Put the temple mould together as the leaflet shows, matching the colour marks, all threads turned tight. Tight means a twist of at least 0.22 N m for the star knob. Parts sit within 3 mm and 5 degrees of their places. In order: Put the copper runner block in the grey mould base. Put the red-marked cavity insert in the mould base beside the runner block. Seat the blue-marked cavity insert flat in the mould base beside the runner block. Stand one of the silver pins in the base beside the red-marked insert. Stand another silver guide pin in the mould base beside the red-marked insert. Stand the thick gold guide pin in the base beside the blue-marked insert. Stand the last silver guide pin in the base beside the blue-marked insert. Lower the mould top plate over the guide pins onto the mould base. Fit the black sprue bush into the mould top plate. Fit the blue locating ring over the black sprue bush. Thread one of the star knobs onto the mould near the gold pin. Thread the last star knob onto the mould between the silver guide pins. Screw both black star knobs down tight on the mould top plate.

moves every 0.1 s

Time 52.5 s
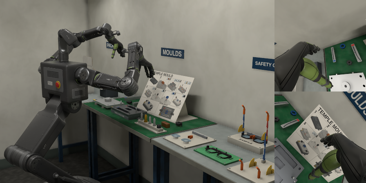C511 R508585779500600501564500577096t515488623i521606624m504606625r487607622l472604602e486584702 L463558855501600500436500423096t515512623i521394624m504394625r487393622l472396602e380531871

R499499500 L499499500
B499497496
B497489486
B494478472
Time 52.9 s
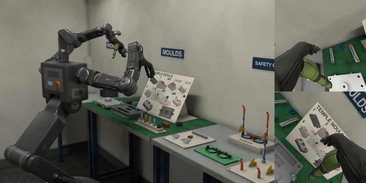C511 R509585774500600500566500575096t515488623i521606624m504606625r487607622l472604602e486584699 L466558852501600499434500425096t515512623i521394624m504394625r487393622l472396602e383531869

B491468459
R501500495 B489460449
B487454441
B485450436
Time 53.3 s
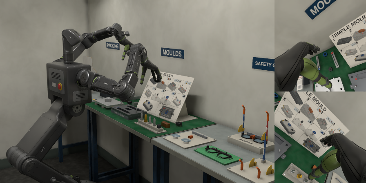C511 R516585741500600501576500565096t515488623i521606624m504606625r487607622l472604602e481585668 L485558823500600500424500435096t515512623i521394624m504394625r487393622l472396602e406531852

L497499501 B484449435
B485450436
B486454440
B488460448
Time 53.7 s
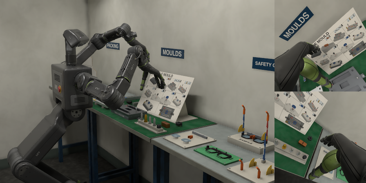C511 R517586689500600501588499547096t515488623i521606624m504606625r487607622l472604602e470584630 L504558777500600500412500453096t515512623i521394624m504394625r487393622l472396602e431531826

B490468458
B493477470
B497487483
hold
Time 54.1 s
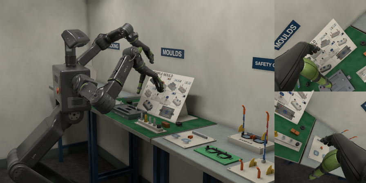C511 R514585671500600502592499540096t515488623i521606624m504606625r487607622l472604602e461584612 L508557759501600500408501460096t515512623i521394624m504394625r487393622l472396602e441531811

hold
hold
hold
hold
